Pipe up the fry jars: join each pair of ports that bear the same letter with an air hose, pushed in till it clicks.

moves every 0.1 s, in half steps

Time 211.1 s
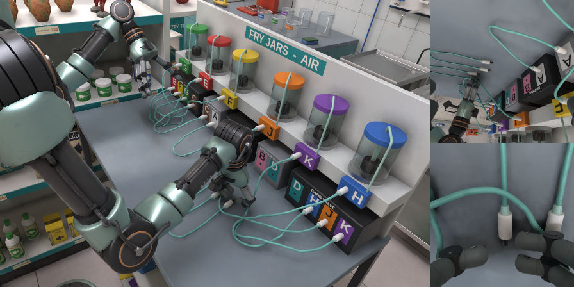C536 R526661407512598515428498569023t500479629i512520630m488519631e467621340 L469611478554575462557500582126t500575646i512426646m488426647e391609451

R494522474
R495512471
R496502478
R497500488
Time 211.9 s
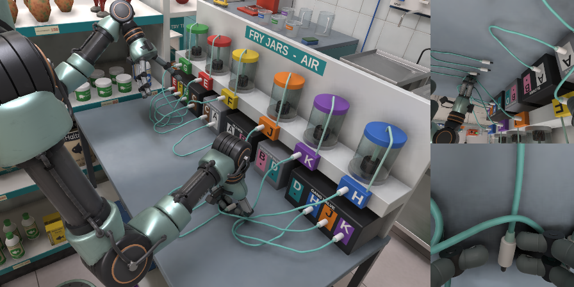C536 R525665402512598516428498570024t500479629i512520630m488520631e466620333 L469611478554575462557500582126t500575646i512426646m488426647e391609451

hold
hold
R496498497503498496500
R494496496505500493500i500498501
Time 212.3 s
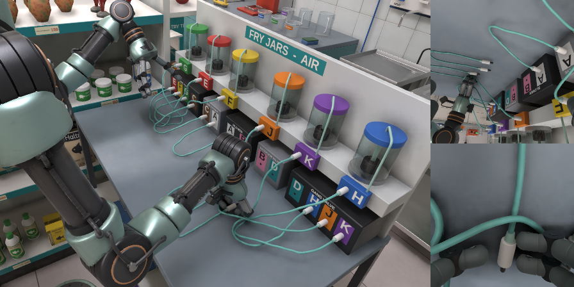C536 R525665402513598517428498570024t500479629i512520630m488520631e466620332 L469611478554575462557500582126t500575646i512426646m488426647e391609451

R493498495507500492500
R493502495507498492500
hold
Ri500499499
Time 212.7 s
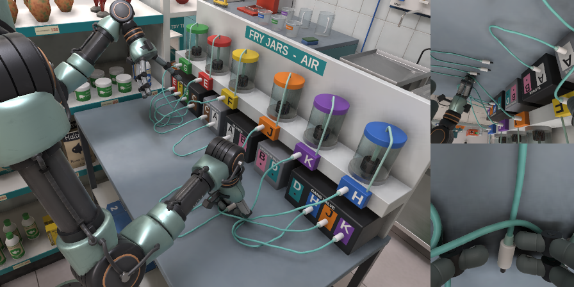C536 R524665401517596521428498569023t500479629i512519631m488520631e464620328 L469611478554575462557500582126t500575646i512426646m488426647e391609451

hold
Ri500500499
R496500497499500498500
Rm500499500
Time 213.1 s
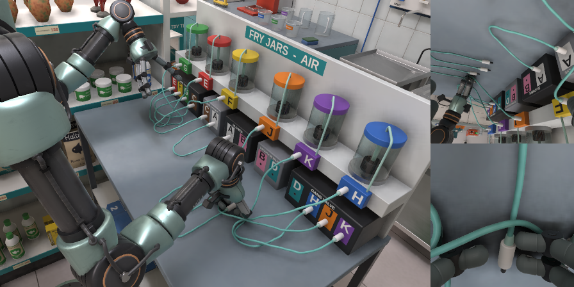C536 R524665401518596521428498570023t500479629i512519630m488520631e464620328 L469611478554575462557500582126t500575646i512426646m488426647e391609451

hold
Rt500504500i500496500m500496500
Rt500505500i500495500m500495500
Rm500495500
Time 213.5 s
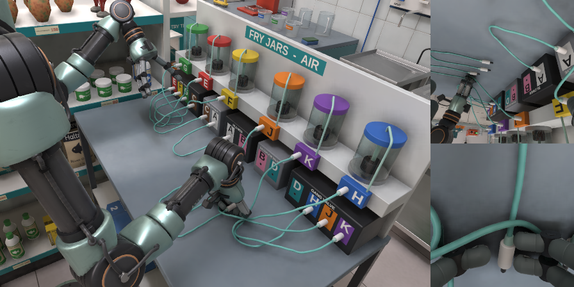C536 R524665401518596521428498570017t500482629i512517631m488516630e464621328 L469611478554575462557500582126t500575646i512426646m488426647e391609451

Rt500503500i500495500m500495500
Rt500503500i500495500m500495500
Rt500503500i500500499m500495500
Rt500504500i500501500m500495500
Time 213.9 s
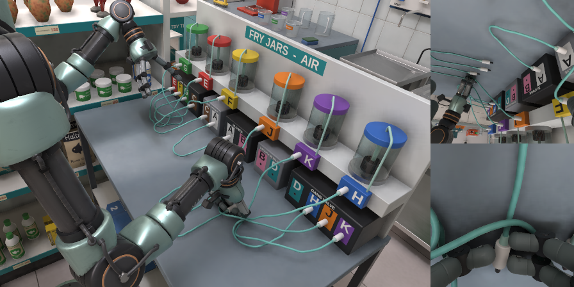C536 R524665401518596521428498570010t500485630i512514631m488511630e464621328 L469611478554575462557500582126t500575646i512426646m488426647e391609451

Rt500499500i500499500m500499500
Rt500506496i500493498m500495497
Rt500513491i500487494m500489493
R499498498t500517488i500485492m500486491
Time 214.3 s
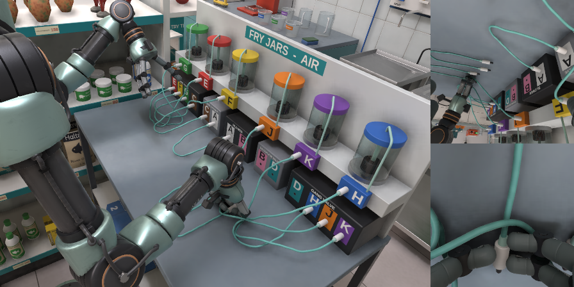C536 R524665401518596521428498570008t500486629i512511630m488511631e464621328 L469611478554575462557500582126t500575646i512426646m488426647e391609451

R504484500496500497500i500486492m500485491
R513468500490502494500
R532468502481504489500t500517488
R546478504475506485500i500486492m500484491
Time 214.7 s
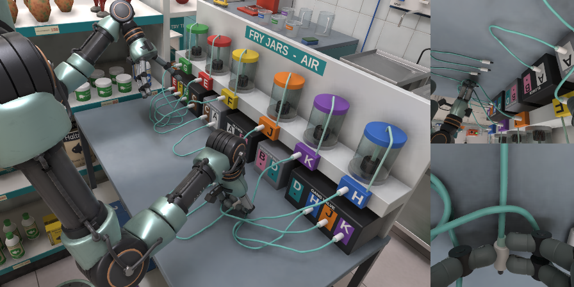C536 R528661401522597514429506571007t500487629i512511630m488510631e465621333 L469611478554575462557500582126t500575646i512426646m488426647e391609451

R554484505472508482500
R553488504471508481500
R552492502471508481500
R552492502471508481500
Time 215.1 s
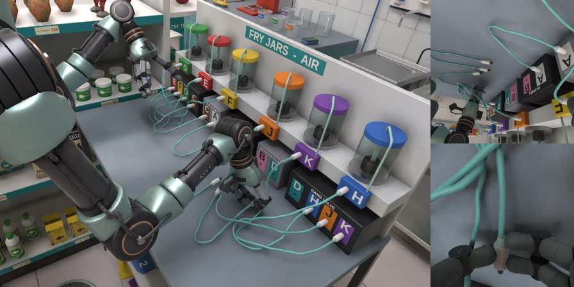C536 R540658401534593491436530571007t500487630i512510631m488510631e467620349 L469611478554575462557500582126t500575646i512426646m488426647e391609451

R552492502471508481500
R555490503471508481500
R555492505471508481500
R554492507472508482500
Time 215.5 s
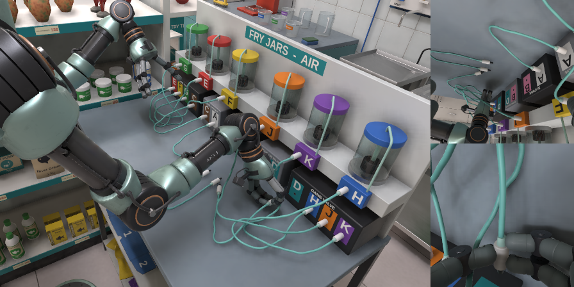C536 R553657401545584469446553565007t500487630i512510631m488510631e470616363 L469611478554575462557500582126t500575646i512426646m488426647e391609451

R546492509478506486500
R536492510487502491500
R520494506
R507496501499500498500
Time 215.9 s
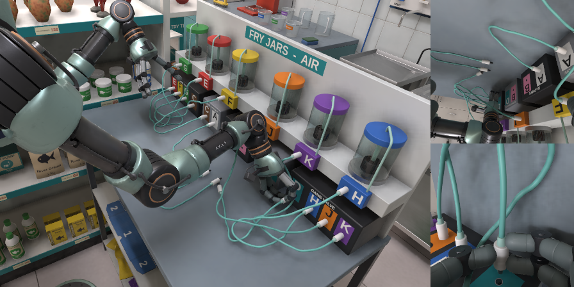C536 R561656403550576459451564559007t500487630i512510631m488510631e475611371 L469611478554575462557500582126t500575646i512426646m488426647e391609451

R499496498
hold
hold
R502496504
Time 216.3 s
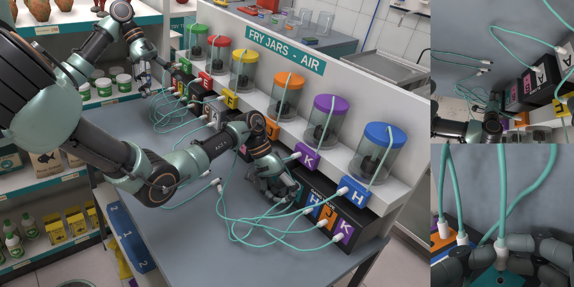C536 R561656403550576459452564559007t500487630i512510631m488510631e474611371 L469611478554575462557500582126t500575646i512426646m488426647e391609451

R503494507
R503494507
R504494505
R507496505
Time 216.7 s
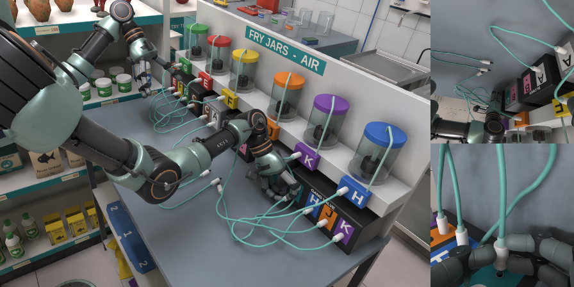C536 R562656404551576459452564559007t500487630i512510631m488510631e475610373 L469611478554575462557500582126t500575646i512426646m488426647e391609451

R510496506
R512494507
R514494511502500504500
R518492514
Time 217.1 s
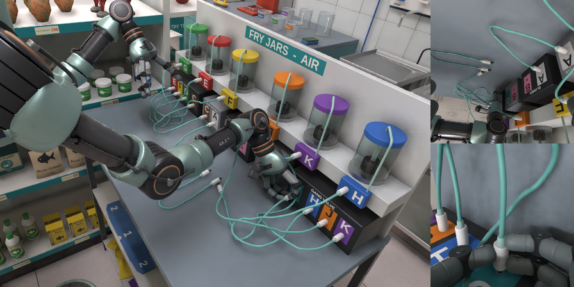C536 R564656405550576459452564560006t500487630i512510630m488510631e477608374 L468611478555575462557500582126t500575646i512426646m488426647e391609451

R519492516
R522490518
R526490521
hold
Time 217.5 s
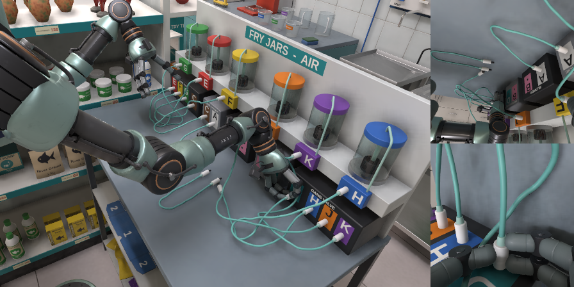C536 R565656406550576458452564560006t500486630i512510630m488510631e479605376 L468610477555575462557500582126t500575646i512426646m488426647e391609451

hold
Rt500518487i500486491m500484490
R519490516
hold
R518492514
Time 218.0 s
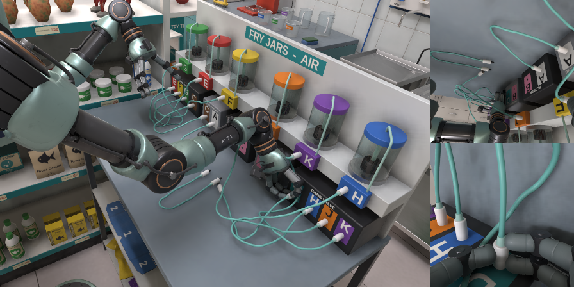C536 R565656406551576459452564560006t500486630i512510630m488510631e479605376 L468610478555575462557500582126t500575646i512426646m488426647e391609451

R508494507
R500496500
R496496497
hold
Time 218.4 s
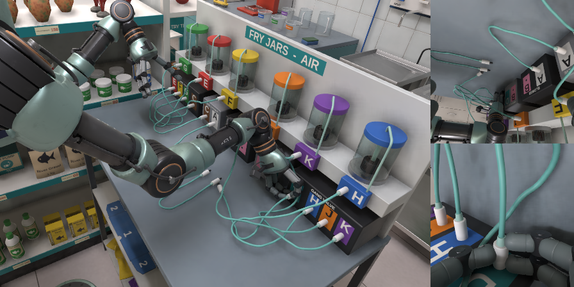C536 R565656406552576460452564560006t500486630i512510630m488510631e477607374 L469611479554575462557500582126t500575646i512426646m488426647e391609451

R497496499
hold
R497496499
hold
Ri500486492
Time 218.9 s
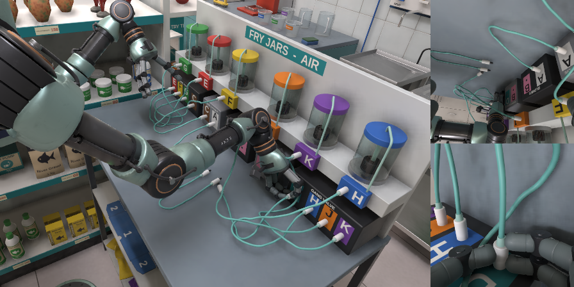C536 R565656406551576460452564560006t500486630i512510630m488510631e477607374 L469611478554575462557500582126t500575646i512426646m488426647e391609451

Rt500513491i500491494m500490493
Rt500502497i500502498m500501497
Rt500494500i500509500m500509499
Rt500492501i500510501m500510500
Rt500492501i500508501
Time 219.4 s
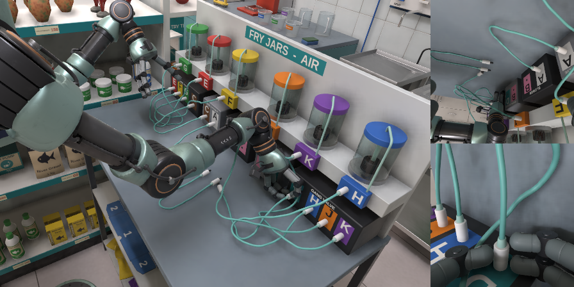C536 R565655406551576459452564560017t500482630i512517630m488516630e477607374 L469611478554575462557500582126t500575646i512426646m488426647e391609451

Rt500494500i500503500m500503500
Rm500501500
R497494499
R485482501
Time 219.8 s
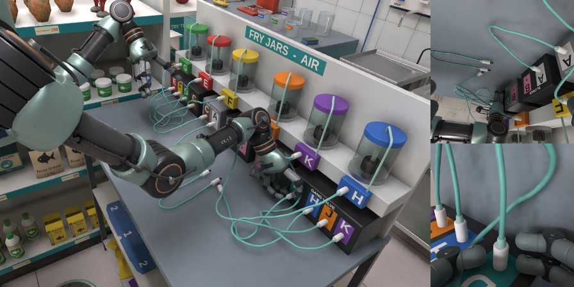C536 R564655406551576459452564560025t500477629i512520630m488519630e477607374 L469611478554575462557500582126t500575646i512426646m488426647e391609451

R471470499501496506500t500501500
R455458488503488510500t500501500
R442452477504482513500t500502500
R441454469508478516500t500502500
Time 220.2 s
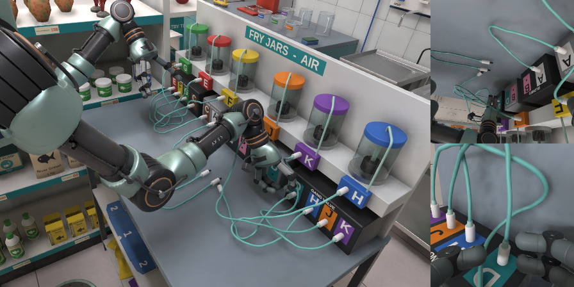C536 R556648404549580465443560557025t500478629i512520630m488520630e472614368 L469611478554575462557500582126t500575646i512426646m488426647e391609451

R443458463508474521500
R443464465507472519500
R441468473509470518500
R436474486509470518500
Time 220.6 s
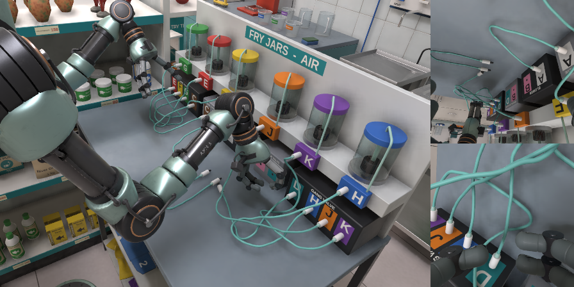C536 R543640398544588481425547546023t500479629i512520630m488520630e468619354 L469611478554575462557500582126t500575646i512426646m488426647e391609451

R435478498508470516500
R433486512510470515500
R430492525511470515500
R429498532511470513500
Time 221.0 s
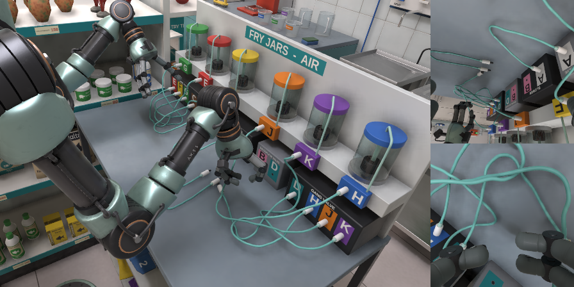C536 R528637401536593497411535530023t500479629i512520630m488520630e464622349 L469611478554575462557500582126t500575646i512426646m488426647e391609451

R432502535511470513500
R439510536510470515500
R450518535507472519500
R466530532504474522500
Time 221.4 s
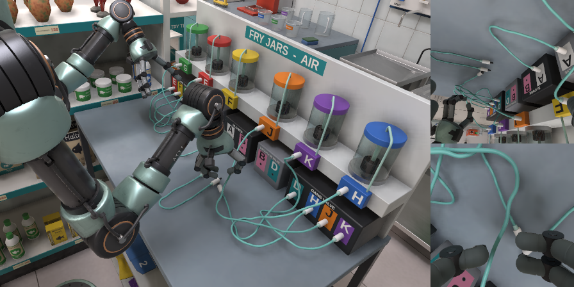C536 R515639409525596510404524511023t500479629i512520630m488520630e457623351 L469611478554575462557500582126t500575646i512426646m488426647e391609451

R482540531502474523500
R500546529500474524500
R515548526502474523500
R520540519502478519500
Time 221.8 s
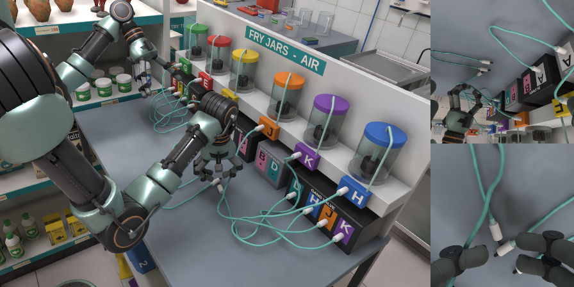C536 R514649416505599514400506492023t500479629i512520630m488520630e463621352 L469611478554575462557500582126t500575646i512426646m488426647e391609451

R523528511504484513500
R516514506
R505502502503496501500
R497498499
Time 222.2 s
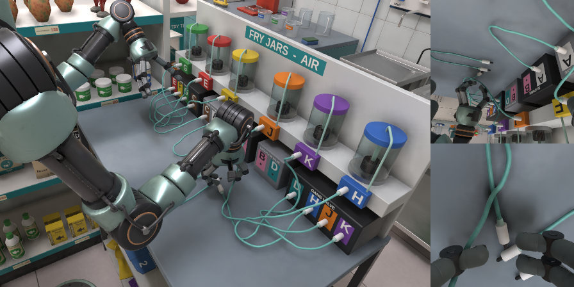C536 R518654418497599516401500484023t500479629i512520630m488520630e468619352 L469611478554575462557500582126t500575646i512426646m488426647e391609451

hold
hold
hold
R499506503501492502500
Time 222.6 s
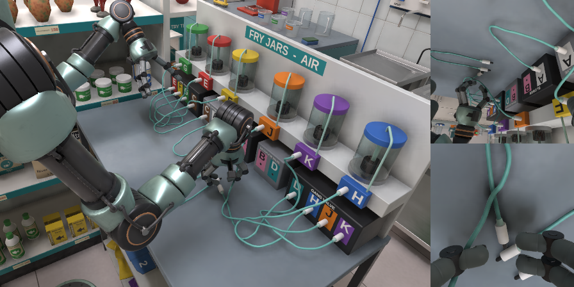C536 R518654418497599516401500484023t500479629i512520630m488520630e468620352 L469611478554575462557500582126t500575646i512426646m488426647e391609451

R500516504504484503500
R500530504504482503500
R497538504504486503500
R496536502
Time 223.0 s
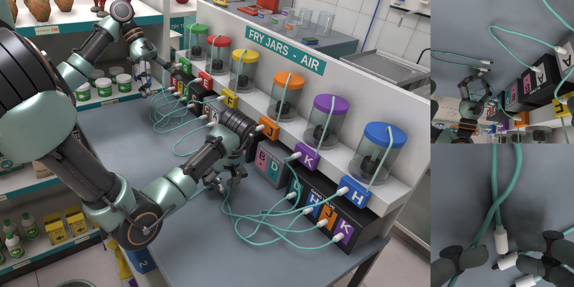C536 R518660419493598518404498473023t500479629i512520630m488520630e468619352 L469611478554575462557500582126t500575646i512426646m488426647e391609451

R497528499
R497520499
R497516499
Rt500500501
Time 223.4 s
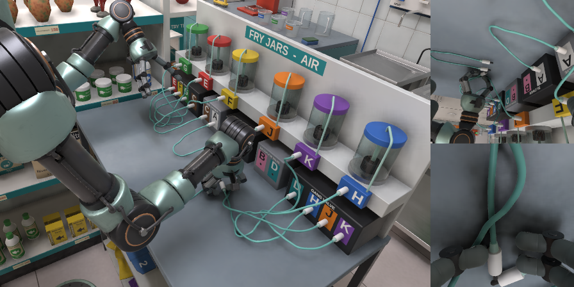C536 R518664419493598518404499472023t500479629i512520630m488520630e467620352 L469611478554575462557500582126t500575646i512426646m488426647e391609451

hold
hold
R496502500506500504500t500501501
R495500504512500506500
